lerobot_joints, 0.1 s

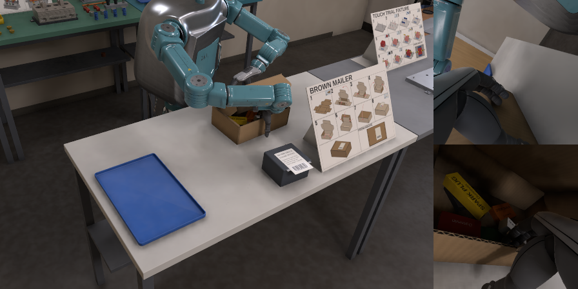R joints 86 40 -76 75 112 -89 -88, 521 -207 33, 2 -3 -100, -52 86 -4, 66, tips 15 6 125, 22 87 126, 4 88 125. L joints 75 16 -74 106 91 -57 -47, 363 -114 65, 7 -32 -94, 54 81 -24, 73, tips 15 -3 124, 21 -91 125, 4 -91 125. Torso joints 220. Base. Camera 894 -1455 905, -33 73 -60, 89 46 6
{"right_j1.pos": 85.9, "right_j2.pos": 39.9, "right_j3.pos": -75.7, "right_j4.pos": 74.7, "right_j5.pos": 112.1, "right_j6.pos": -88.9, "right_j7.pos": -88.2, "right_grip.pos": 69, "right_thumb_x.pos": 15.1, "right_thumb_y.pos": 6.1, "right_thumb_z.pos": 124.6, "right_index_x.pos": 21.5, "right_index_y.pos": 87.4, "right_index_z.pos": 125.8, "right_middle_x.pos": 4.3, "right_middle_y.pos": 87.7, "right_middle_z.pos": 125.3, "left_j1.pos": 75.2, "left_j2.pos": 15.6, "left_j3.pos": -74.1, "left_j4.pos": 106.2, "left_j5.pos": 90.8, "left_j6.pos": -57.0, "left_j7.pos": -46.7, "left_grip.pos": 76, "left_thumb_x.pos": 14.7, "left_thumb_y.pos": -2.8, "left_thumb_z.pos": 124.3, "left_index_x.pos": 21.1, "left_index_y.pos": -91.0, "left_index_z.pos": 125.5, "left_middle_x.pos": 3.9, "left_middle_y.pos": -90.6, "left_middle_z.pos": 125.3, "t1.pos": 219.8, "forward.pos": 0.0, "left.pos": 0.0, "turn_left.pos": 0.0}

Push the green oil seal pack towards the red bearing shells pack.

{"right_j1.pos": 86.3, "right_j2.pos": 39.8, "right_j3.pos": -76.9, "right_j4.pos": 75.2, "right_j5.pos": 111.5, "right_j6.pos": -88.5, "right_j7.pos": -87.9, "right_grip.pos": 71, "right_thumb_x.pos": 15.2, "right_thumb_y.pos": 6.6, "right_thumb_z.pos": 124.5, "right_index_x.pos": 22.9, "right_index_y.pos": 90.0, "right_index_z.pos": 125.9, "right_middle_x.pos": 4.3, "right_middle_y.pos": 87.4, "right_middle_z.pos": 125.4, "left_j1.pos": 75.1, "left_j2.pos": 15.6, "left_j3.pos": -74.1, "left_j4.pos": 106.1, "left_j5.pos": 90.8, "left_j6.pos": -57.0, "left_j7.pos": -46.8, "left_grip.pos": 76, "left_thumb_x.pos": 14.8, "left_thumb_y.pos": -2.9, "left_thumb_z.pos": 124.3, "left_index_x.pos": 21.0, "left_index_y.pos": -91.2, "left_index_z.pos": 125.3, "left_middle_x.pos": 3.2, "left_middle_y.pos": -90.1, "left_middle_z.pos": 125.3, "t1.pos": 219.9, "forward.pos": 0.1, "left.pos": 0.0, "turn_left.pos": 0.0}
